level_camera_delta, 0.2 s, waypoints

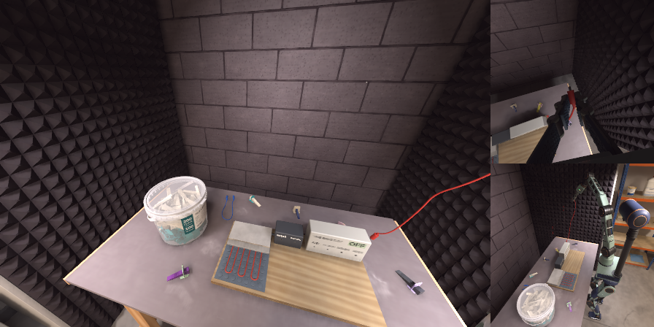R 604 57 318, 36 80 48, 91 -20 -36, 14. Base. Camera 658, 0 49 87, 100 0 0

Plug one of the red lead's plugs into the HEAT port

R497500489497495497486 B500500500
